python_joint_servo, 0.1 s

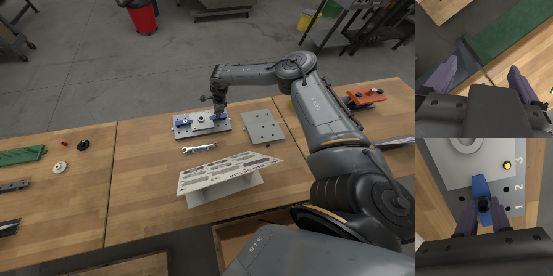R joints 93 44 -125 68 -59 14 -121, 556 -430 86, 0 0 -100, 85 -53 0, 27. L joints -14 -3 32 132 16 -99 62, 314 474 120, 27 22 -94, 91 28 32, 94. Torso joints 464. Base. Head -41 63. Camera 207 -42 777, 34 -30 -89, -66 -75 0
right.servo_j([1.624, 0.776, -2.187, 1.187, -1.036, 0.242, -2.119])
right.gripper.move(0.027)
left.servo_j([-0.244, -0.048, 0.565, 2.300, 0.272, -1.725, 1.084])
left.gripper.move(0.094)
torso.move(0.464)
base.move(0.000, 0.000, 0.000)
head.move(-0.722, 1.099)

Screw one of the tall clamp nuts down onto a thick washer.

right.servo_j([1.625, 0.775, -2.187, 1.186, -1.036, 0.243, -2.177])
right.gripper.move(0.012)
left.servo_j([-0.244, -0.048, 0.565, 2.300, 0.272, -1.726, 1.084])
head.move(-0.720, 1.100)
